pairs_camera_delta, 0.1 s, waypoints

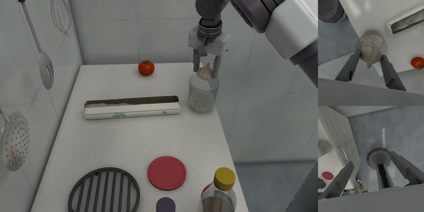R 482 -202 716, 1 76 65, 99 -9 9, 104. L 146 -104 817, 4 71 70, -82 -37 44, 54. Camera 594, 0 -76 -65

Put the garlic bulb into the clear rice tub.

R: position x=+0 y=+0 z=+1 rotation rx=+0.0 ry=-0.1 rz=+0.0 | L: position x=+1 y=+29 z=+26 rotation rx=-2.9 ry=-1.2 rz=+1.6 grip=-4
